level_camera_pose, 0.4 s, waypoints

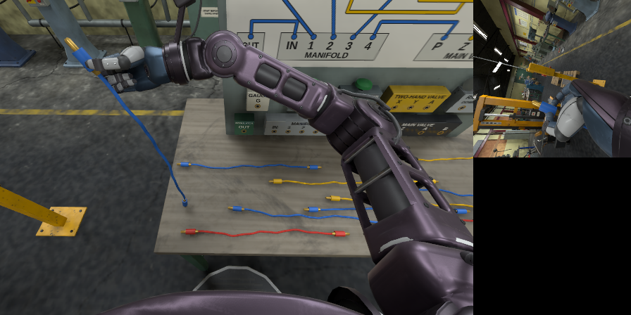R -216 172 269, -74 -24 -63, -66 44 60, 3, tips 14 28 90, 15 49 92, 5 38 53, -9 36 47, -18 35 43. Base. Head 2 56. Camera 1446, 0 83 56, 100 0 0
R446543317426476437434544560003t500500500i500500500m500500500r500500500l500500500 B500500500 E500500

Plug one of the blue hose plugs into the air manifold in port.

R437543311427475436433544560000t504524484i506477482l501499501
